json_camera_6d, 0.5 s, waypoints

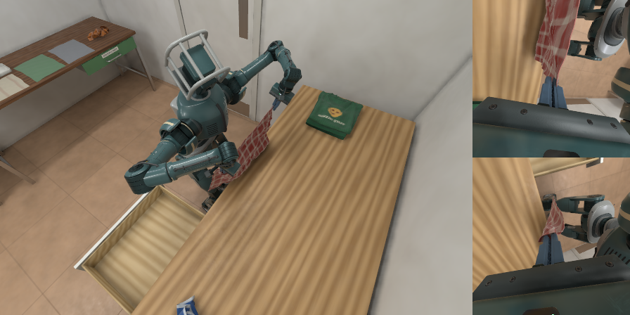R -54 52 921, -13 33 93, -81 -58 9, 3. L 200 -265 1133, -25 51 82, -81 -58 11, 2. Base. Camera 1902, -4 -57 -82
{"right": {"position": [-0.054, 0.052, 0.921], "rotation": [-0.573, 0.744, -0.344, -0.809, -0.581, 0.090], "gripper": 0.003}, "left": {"position": [0.200, -0.265, 1.133], "rotation": [-0.531, 0.637, -0.559, -0.809, -0.578, 0.110], "gripper": 0.002}, "base": [0.000, 0.000, 0.000]}

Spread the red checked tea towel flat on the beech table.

{"right": {"position": [-0.028, 0.084, 0.939], "rotation": [-0.577, 0.740, -0.346, -0.800, -0.597, 0.059], "gripper": 0.005}, "left": {"position": [0.228, -0.233, 1.151], "rotation": [-0.528, 0.636, -0.562, -0.801, -0.594, 0.081], "gripper": 0.001}, "base": [0.000, 0.000, 0.001]}
